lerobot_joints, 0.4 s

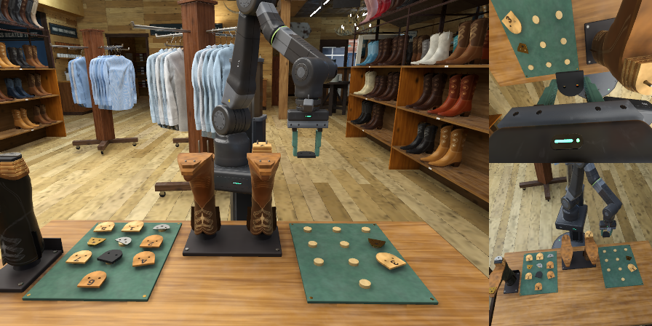R joints -58 26 95 0 59 46, 338 329 973, 0 1 -100, 21 -98 -1, 51. Torso joints 436. Base. Camera 1266 435 1209, -92 -29 -28, -30 95 -1
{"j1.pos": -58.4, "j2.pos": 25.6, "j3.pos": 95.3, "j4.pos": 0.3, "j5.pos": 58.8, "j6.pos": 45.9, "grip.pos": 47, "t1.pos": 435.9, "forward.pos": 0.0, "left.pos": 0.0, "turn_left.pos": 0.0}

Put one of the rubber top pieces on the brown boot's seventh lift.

{"j1.pos": -50.7, "j2.pos": 17.6, "j3.pos": 94.7, "j4.pos": 0.0, "j5.pos": 67.8, "j6.pos": 34.9, "grip.pos": 38, "t1.pos": 435.8, "forward.pos": -0.1, "left.pos": 0.1, "turn_left.pos": 0.0}
